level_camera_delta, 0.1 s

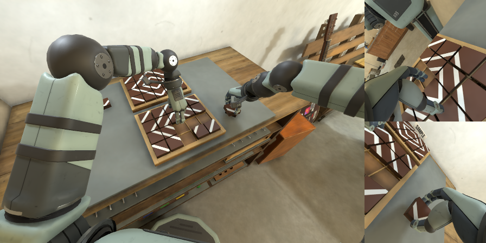R 201 442 420, 5 100 -2, -27 3 96, 45, tips 12 9 104, 20 67 105, 6 67 105, -8 36 47. L -30 454 393, -9 98 16, -46 -18 87, 67, tips 13 2 105, 20 -77 106, 5 -77 106, -9 -35 51. Base. Camera 521, 0 79 62, 100 0 0

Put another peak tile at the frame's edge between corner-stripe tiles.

R447500467498493497485t501517498i499492499m500491498r500500500 L476488508500487497499t500499500i500499500m500498500r500501504 B500500500
